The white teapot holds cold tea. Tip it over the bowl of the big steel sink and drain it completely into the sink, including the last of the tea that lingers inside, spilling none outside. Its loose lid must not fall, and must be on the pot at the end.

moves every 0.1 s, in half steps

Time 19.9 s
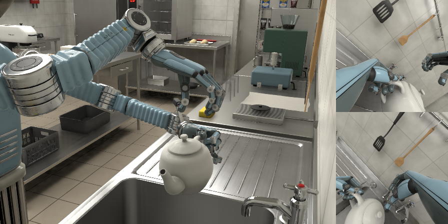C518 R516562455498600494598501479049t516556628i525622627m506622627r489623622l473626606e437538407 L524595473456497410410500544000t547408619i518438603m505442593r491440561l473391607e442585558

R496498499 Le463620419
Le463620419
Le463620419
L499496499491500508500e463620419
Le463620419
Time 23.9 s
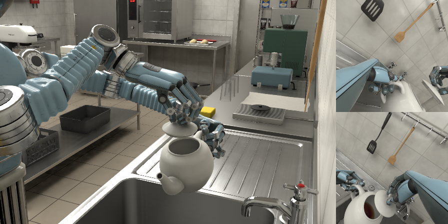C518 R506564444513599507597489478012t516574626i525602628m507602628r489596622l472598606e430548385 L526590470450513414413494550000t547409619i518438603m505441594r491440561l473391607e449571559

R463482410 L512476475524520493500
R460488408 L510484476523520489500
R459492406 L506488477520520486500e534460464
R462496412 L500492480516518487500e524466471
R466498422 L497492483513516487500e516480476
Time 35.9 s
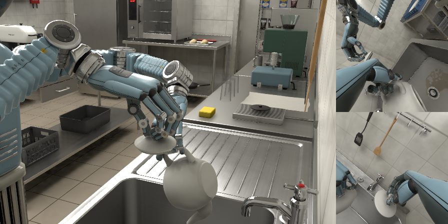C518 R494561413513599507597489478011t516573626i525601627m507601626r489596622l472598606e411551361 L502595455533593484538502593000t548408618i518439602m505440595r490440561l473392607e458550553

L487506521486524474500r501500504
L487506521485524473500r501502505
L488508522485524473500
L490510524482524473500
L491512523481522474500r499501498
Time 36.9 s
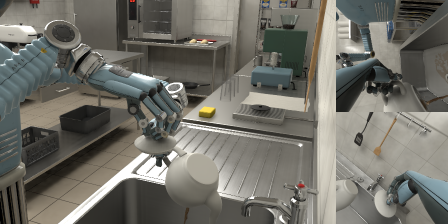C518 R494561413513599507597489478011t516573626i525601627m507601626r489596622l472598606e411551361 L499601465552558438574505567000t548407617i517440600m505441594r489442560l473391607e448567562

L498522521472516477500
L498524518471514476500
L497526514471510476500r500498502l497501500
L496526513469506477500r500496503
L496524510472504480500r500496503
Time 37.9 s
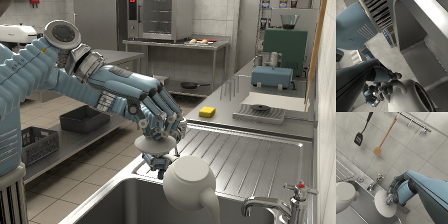C518 R494561413513599507597489478011t516573626i525601627m507601626r489596622l472598606e411551361 L499610470554514417583506555000t549404616i517442599m505440595r490440564l470393607e441587557

hold
Lr501502498
Lr502503497
Lr503504497
hold
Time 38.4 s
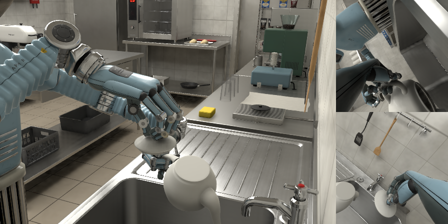C518 R494561413513599507597489478011t516573626i525601627m507601626r489596622l472598606e411551361 L499610470554514417583506555000t548404616i517443598m505441595r491443560l470393607e441587557

Lr501502501
Lr500500504
hold
hold
hold
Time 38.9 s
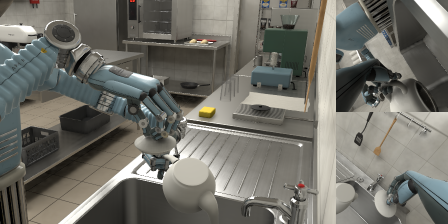C518 R494561413513599507597489478011t516573626i525601627m507601626r489596622l472598606e411551361 L499610470554514417583506555000t548403616i517443598m505440596r491444561l470393607e441587557

hold
hold
hold
hold
L499490499503500500500
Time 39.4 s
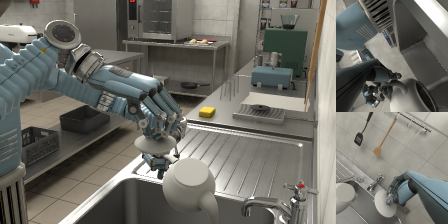C518 R494561413513599507597489478011t516573626i525601627m507601626r489596622l472598606e411551361 L499610470554514417583505555000t548403616i517443598m505440596r491444561l470393607e441587557

L500482497511500506500
L501474496518498510500
L500468492522496514500
L499462484528492520500
L499458479532486522500
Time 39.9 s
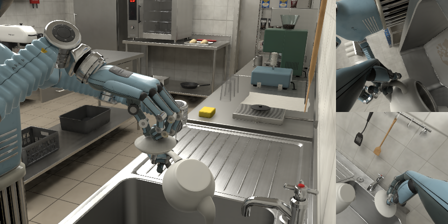C518 R494561413513599507597489478011t516573626i525601627m507601626r489596622l472598606e411551361 L499605468553540425580506559000t548403616i517442599m505440596r491444561l470393607e445576560

L499460473534480523500
L498462469529476524500
L500466466527472524500
L503468466524470524500
L508470468521468524500
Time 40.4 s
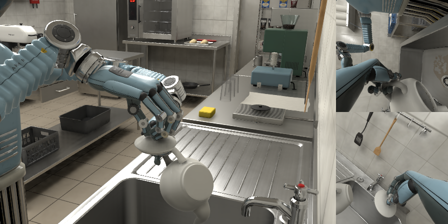C518 R494561413513599507597489478011t516573626i525601627m507601626r489596622l472598606e411551361 L500598461552573455562504578000t548404616i517442599m505440596r491444561l470393607e451559561

L510474468519468526500
L513478470518468527500
L517480472515466527500
L520480475514466528500
L522482476514466528500
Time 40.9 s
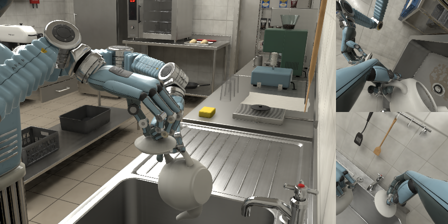C518 R494561413513599507597489478011t516573626i525601627m507601626r489596622l472598606e411551361 L504594454537592484534503594000t548404616i517443599m505440596r491443561l470393607e458549554

L524484479511466528500r499498502
L526486483508466531500r498496503
L527488488507466533500r498496504
L530490490505466531500r499497505
L531490495504466533500r500499507
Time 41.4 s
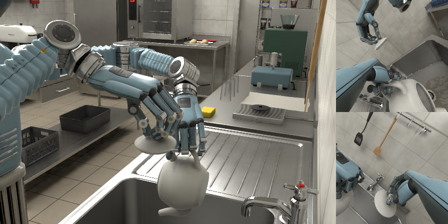C518 R494561413513599507597489478011t516573626i525601627m507601626r489596622l472598606e411551361 L510592451507600500501500600000t547405616i516443599m505440595r489440561l470393607e463544545

L533492499500466534500r501500506
R501498501 L531496503498468535500
R507498507 L531498506495468535500
R514496517500500503500 L532498510494470537500
R524494527501498504500 L531502515491472537500
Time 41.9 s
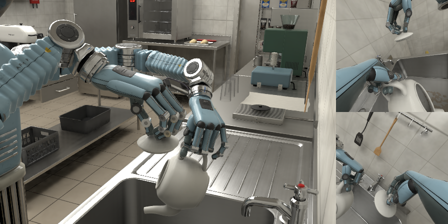C518 R496561415512599507597490478011t516573626i525601627m507601626r489596622l472598606e413550363 L518592451473596493471498596000t547405617i516442600m505440596r489440562l470393607e466546540

R535492536503498506500 L529502519488470537500
R543492542501500507500 L528500523487470535500
R547492549501500507500 L525494526484470535500r501503500
R552492553501500507500 L522490526484470535500r503505500
R554492553501500510500 L521488530481470535500r503505499
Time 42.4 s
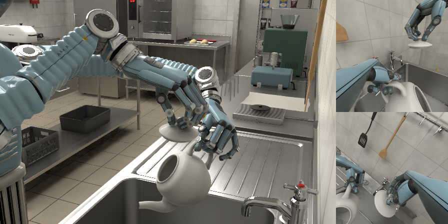C518 R508559427504600509598498479011t516573626i525601627m507601626r489596622l472598606e425546376 L524592456448579469446497584000t546405617i517443600m505441595r490441560l470393607e466550540

R554494553503498511500e541470571 L515490533478470535500r503504500
R550498552503498511500e534472570 L514490534476470532500m500499497r502503502
R545500546501500510500e530476571 L509488533474472531500r500502504
R539502537501500510500e520476561 L504490533474470531500
R532506530504500510500e516478554 L498494533474468531500
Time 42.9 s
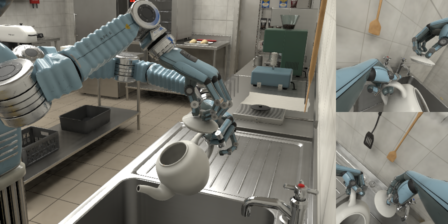C518 R521559440491599510597511480011t516573626i525601627m507601626r489596622l472598606e435538396 L528588464442551437425495566000t546406617i517443601m505441595r491442560l470393607e460555550

R524506522503500509500e512486547 L495500530477468531500
R517506514503500509500e509492541 L493502527477468531500e468492542
R510510507503500509500 L490514524476468532500e470494538
R504510504501498507500 L490524521476470532500e476504529
R503506503 L490526515476480529500e483516517
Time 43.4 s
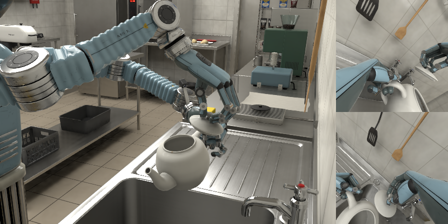C518 R525562444481597512596521481011t516573626i525601627m507601626r489596622l472598606e437535407 L527591470455520413411484542000t546406617i517443601m505441595r491442560l470393607e451556561

R501504501501500501500 L493522510477488522500e491522506
L496516504481492515500e497524500
L497510503484496510500e500522497
hold
L497496500496500504500
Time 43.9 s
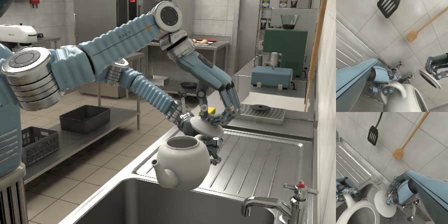C518 R526563445480597513596522481011t516573626i525601627m507601626r489596622l472598606e437535408 L527595472460503408410480539000t546406617i517443601m505441595r491442559l470393607e450561562

L497496497
hold
R496498499
R486500505499502496500
R472502514496504490500
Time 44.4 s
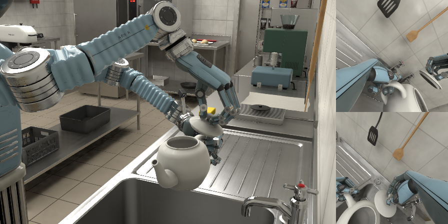C518 R525563445481597513596521481011t516573626i525601627m507601626r489596622l472598606e437536406 L527595472460503408410480539000t546406617i517443601m505441595r491442560l470393607e450560562

R456506523493506484500
R446510530493508479500 L497496500
R446514530493510476500
R450518526492512477500
R460522522492510477500
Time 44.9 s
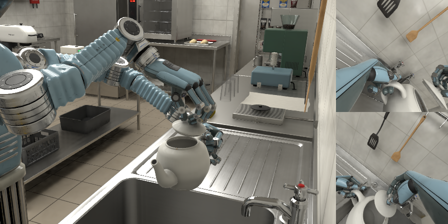C518 R513567452503600507596499472011t516573626i525601627m507601626r489596622l472598606e435544398 L527595472460503408410480539000t546406617i517443601m505441595r491442560l470393607e450560562

R469524519492510477500e500518500
R479524512495508483500e499516499
R487524507497504489500e499518499
R494524503e499516499
R497520500e500510500
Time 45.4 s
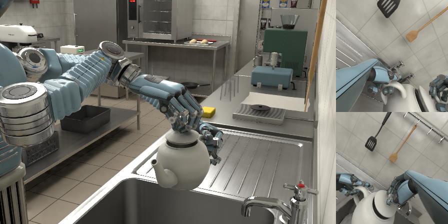C518 R509574455518598502593484467011t516573626i525601627m507601626r489596622l472598606e435549398 L527595472460503408410480539000t546406617i517443601m505441595r491442560l470393607e450560562

R499514501
R499510501
R499506499
R499504499
hold
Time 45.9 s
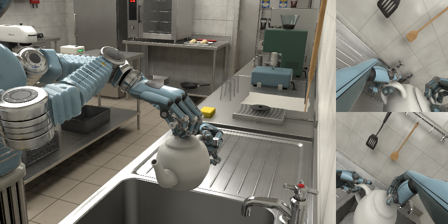C518 R509577455518598502593484467011t516573626i525601627m507601626r489596622l472598606e435551398 L527595472460503408410480539000t546406617i517443601m505441595r491442560l470393607e450560562

hold
hold
Rt501503499i499497499m500498499 L497494500r499499505
R497496500t499500500i500499500m500499500 L499492499r498499507
R497494500t500498500i500502500m500502500r500502500l500502500 L499492499r498499508
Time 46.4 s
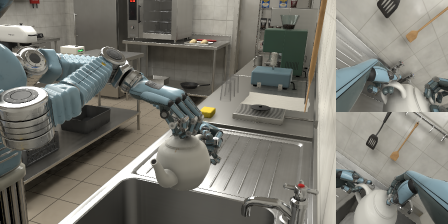C518 R509577455517598502593484467013t516572626i525601627m507601626r489596622l472598606e435551398 L527594472460503408410480539000t546406617i517442601m505440595r490441560l470393607e450560562

R497492500t500497501i500505500m500505500r500505500l500505500 L497492500r500499508
R497490500t500494501i501513500m500510500r500516500l499516500 L497490500r502499507
R497484500t500480500i500523500m500519501r500524501l500527500 Lr503500506
R493464496t501474501i500530500m500527501r500531500l500533501 L499494499
R489446491t501473502i499531500m500532501r500537499l500535499 L497494503
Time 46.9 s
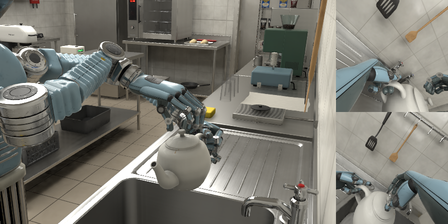C518 R509572455517598502593484467055t516553627i526626628m507623628r489623624l472628608e435549398 L527593472460504408410480539000t546406617i517441602m505439595r491440561l470393607e450559562

R487448490t500473500i499525500m499526500r500527500l501526497 L497490523494490503500
R485462490t500480498m499520499r500516499l501514495 L498486544494480503500
R485470493t500488498i500509500m500512499r500510499l502501500 L498484566496470504500
R485476493l500501499 L499482579496466504500
R483478488t500497499 L497486583494464503500
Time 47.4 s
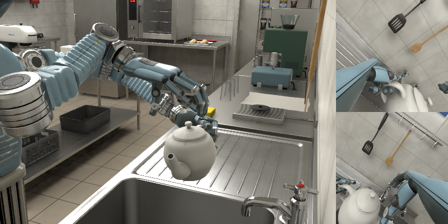C518 R505562452518598502593484467108t516524627i525654628m507655628r489655623l473651607e435544396 L528590485480503402404479519000t546406617i517441602m505439596r491440561l470393607e439557571

R482478487e495482486 L497488583491464503500
R482480487t500499499 L497494583493464504500
R480480486 L497494583494464503500
R478480486 L497498583493462501500
R476480484 L499500585492462500500
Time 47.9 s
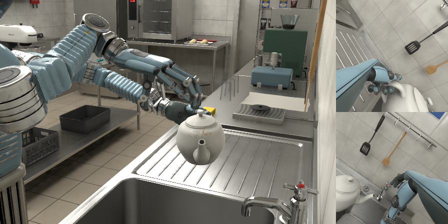C518 R500556449518598502593484467108t516524626i525655628m507655627r489656622l472654604e433540391 L529589509515501401404478485000t546406617i517441602m505439596r491440561l470393607e419568580

R476482481 L499502585492462500500e429606488
R475484483e489478480 L500504581492462500500e438602474
R473484481e483466474 L500508578492462500500e448600461
R472484480e482462473 L499510576493462498500e458596451
R471486478e479462473 L499514574493462498500e468592444
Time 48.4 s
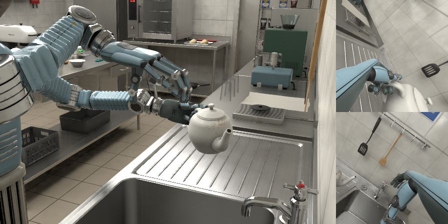C518 R494552444518598502593484467108t516524626i525655628m507655627r489656622l472654604e430534385 L530592533549500413415477452000t546406617i517441602m505439596r491440561l470393607e404593574

R472486480e479464473 L500514569493460498500e480584436
R482490487e486476486 L502516565493460498500e490580429
R492496494 L502516559493462498500e498574424
L502520557493462498500e505568417
L502518551493460498500e512560412
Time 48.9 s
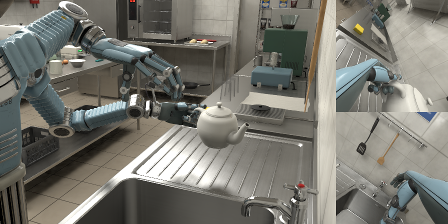C518 R490550441518598502593484467108t516524626i525655628m507655627r489656622l472654604e426529381 L532598553576500436437476426000t546406617i517441603m505439596r491440561l470393607e401612557

L501520544494460497500e521554407
L502520540494462497500e525548403
L504522533494462497500e532540399
L502522525494462497500e537532397
L503520517496466496500e537522403
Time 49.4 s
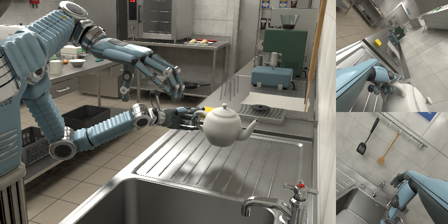C518 R490550441517598502593484467108t516524626i525655628m507655627r489656622l472654604e426529381 L532605567594500467468473409000t546406617i517441603m505439596r491440561l470393607e408622533

L504518507496472496500e532514418
L504522504496484496500e519506448
L504530504e505504473
L503532500e496504482
L500534497e495504483
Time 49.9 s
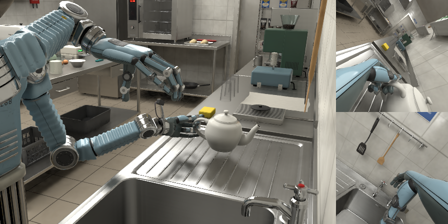C518 R490550441517598502593484467108t516524626i525655628m507655627r489656622l472654604e426529381 L533614570598500479480473406000t546406617i517441603m505439596r491440561l470393607e412624522

L499528496e496504484
L499524496497500497500e496502487
L499516499e499502490
L499512499e500502492
L499512499497500494500e499502493
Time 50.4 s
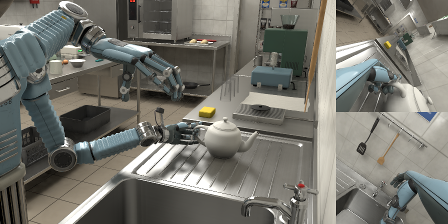C518 R490550441517598502593484467108t516524626i525655628m507655627r489656622l472654604e427529381 L533621570598500479480473406000t546406617i517441603m505439596r491440562l470393607e411625520

L499510499e499500493
Le500500494
Lr499503501l502499499
R500500500 Lr499504501l503499499
Lr498505501l503498499
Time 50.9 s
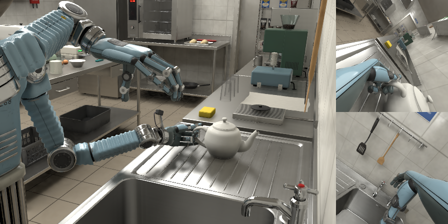C518 R490550441518598502593484467108t516524626i525655628m507655627r489656622l472654604e427529381 L533622570598498479480472406000t546405617i517442602m505440595r490442561l473392606e411625519

L501500499500500500500r500504501l500499500
Lr501503502l498500501
Lt509516504i501492508m499494509r503501502
Lt508508501i502492509r504500503l498501500
Lt508508500i502492508m499493509r503499503l498501500
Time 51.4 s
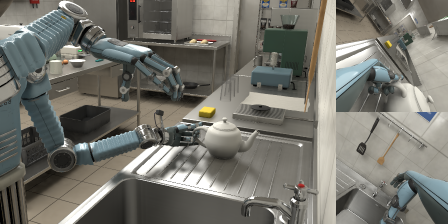C518 R490550441518598502593484467108t516524626i525655628m507655627r489656622l472654604e427529381 L533622570598498480480472406000t553414619i518437608m504437602r492444563l472392606e411625519

Lt508508499i503491508m500492509r501497501l498502500
L500502500501500501500t508508499i503491507m501492508r498496499l498502500
Lt509509499i502490507m501491508l498502500
Lt509510499i501489507m501491508r498500499l499500500
Lt509507498i502489506m500490507r499502499l501498501
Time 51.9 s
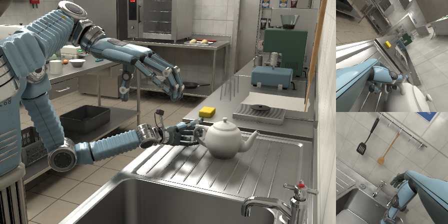C518 R490550441518598502593484467108t516524626i525655628m507655627r489656622l472654604e426529381 L533622570598500479480474406000t566425617i521422620m505424615r491440563l471394606e411625520

Lt508504497i502489506m500490507l501497501
Lt508502496i502493505m500489507l501496500
Lt508501496i501495504m500489506l502497499
Lt508501495i501497503m501490505l501499499
Lt507501495i501497503m501493504l500502499
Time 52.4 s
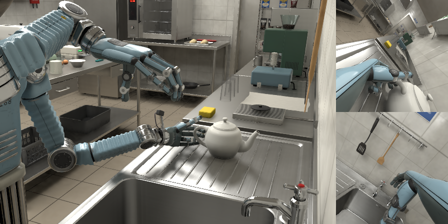C518 R490550441518598502593484467108t516524626i525655628m507655627r489656622l472654604e426529381 L533622570598499479480473406005t579430611i524410628m505407626r490441562l474389606e411625519

Lt507501495i501497503m501496504l498504499
Lt505500496i501497503m500497504l497505499
L497502503t503501498i501497503l497505500
R500500500 Li500497503l497502502
Lt501501500i500497503l498499503
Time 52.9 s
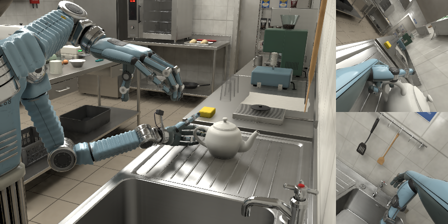C518 R490550441518598502593484467108t516524626i525655628m507655627r489656622l472654604e427529381 L533622570598499479480474406011t587431606i525405633m506401631r490441562l472396606e411625520

L500506500i500498501l499496502
Ll500493501
L500504500499500499500l500492499
L497502503508510500500l500493497
L493500507521520502500l501497496
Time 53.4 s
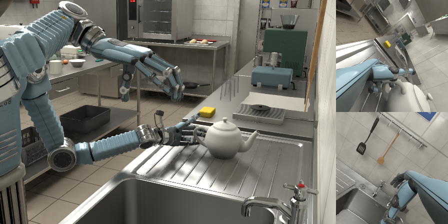C518 R490550441518598502593484467108t516524626i525655628m507655627r489656622l472654604e426529381 L533622570597501476477476406013t587431606i525403634m506401631r490441562l473387606e410625522

L490496507527524502500l500502498
L491496503525526503500t500499500i500498498m500498499l499506500
L491496503525526503500t499498500i500494498m500497498l498505502
L491496506523524503500i500494498m500497497l499503502
L484496515514516503500t499498499i500495497m500497497
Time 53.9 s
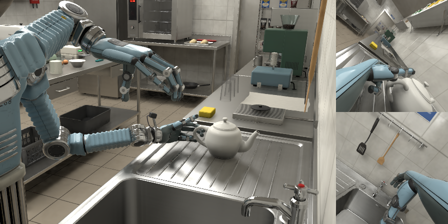C518 R490550441518598502593484467108t516524626i525655628m507655627r489656622l472654604e427529381 L531622570589511456456497410015t587430606i525398632m506399629r490441562l472391606e401621540

L476494524
L470494524i500499497l500501500
L467492524i500501498
L463490522
L462484521e460486528
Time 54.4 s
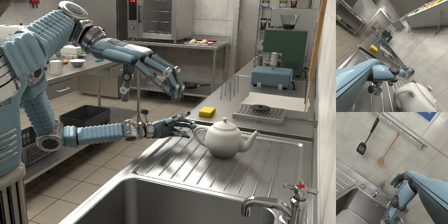C518 R490550441517598502593484467108t516524626i525655628m507655627r489656622l472654604e427529381 L522621577588513454454499411015t586428605i525397628m506397627r490441562l472392606e392618548

L460470522503500503500e458474543
L463460519504500504500e460466550
L479472510503500503500e477476534
Le494492511
hold
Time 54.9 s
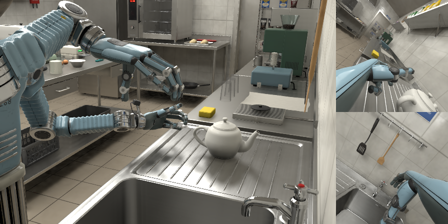C518 R490550441518598502593484467108t516524626i525655628m507655627r489656622l472654604e427529381 L515614581588516455454499411015t586428605i525397628m506397627r490441562l472392606e384613557

L500500500
hold
hold
hold
L500500497
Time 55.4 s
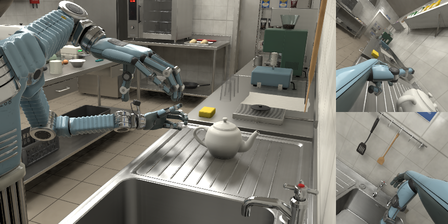C518 R490550441518598502593484467108t516524626i525655628m507655627r489656622l472654604e426529381 L515614581588516455454500411015t586428605i525397628m506397627r490441562l472392606e384613556

hold
hold
hold
L494480503t475505518i500486500m500486500r499487537l501488500
L487458507t443516524i499475500m500474500r498443560l501481500
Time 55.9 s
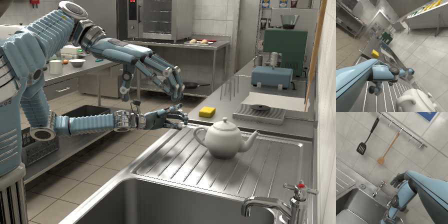C518 R490550441518598502593484467108t516524626i525655628m507655627r489656622l472654604e426529381 L515613580588516455454500411020t581430610i525394628m506393627r490442572l472389607e384612557

L483440508t440528518i499467499m500466500r497418550l500467500
L480430508t461530506i499469499m500471502r500427522l499462495
L477426508t486531498i500474499m500474499r501462502l497472493
L480428508t492520497i500484499r501483497l501492497
L486444505t495512497r500488497
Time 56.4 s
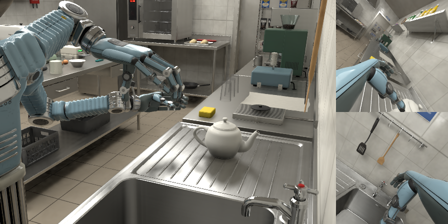C518 R490550441518598502593484467108t516524626i525655628m507655627r489656622l472654604e427529381 L509594583588516455454499411108t520473628i525347627m506347628r489353624l471343602e378602568

L491462503t496503499i500498500l502502502
L494480503t499502499
L497494500r500499500l500499500
L499500499500500500500
hold
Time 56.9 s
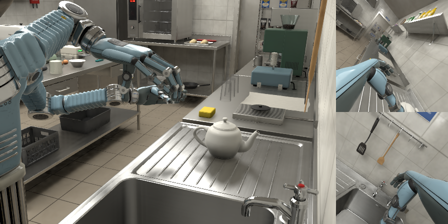C518 R490550441518598502593484467108t516524626i525655628m507655627r489656622l472654604e427529381 L508589583588516455454499411108t516477626i525345627m506345627r489344622l472345604e377599570

L500500500
Le500492506
hold
hold
hold
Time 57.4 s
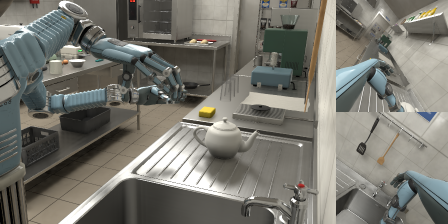C518 R490550441518598502593484467108t516524626i525655628m507655627r489656622l472654604e426529381 L508589584588516455454499411108t516477626i525345627m506345627r489344622l472345604e377598571

hold
hold
hold
hold
hold
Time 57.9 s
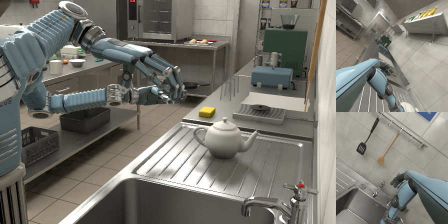C518 R490550441518598502593484467108t516524626i525655628m507655627r489656622l472654604e427529381 L508590584588516455454499411108t516477626i525345627m506345627r489344622l472345604e377598571

hold
hold
hold
hold
hold
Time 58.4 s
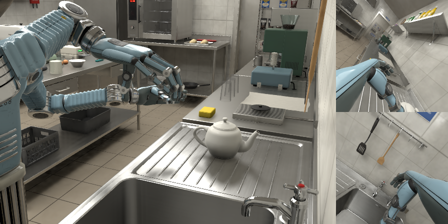C518 R490550441518598502593484467108t516524626i525655628m507655627r489656622l472654604e427529381 L508590584588516455454499411108t516477626i525345627m506345627r489344622l472345604e377597571

done
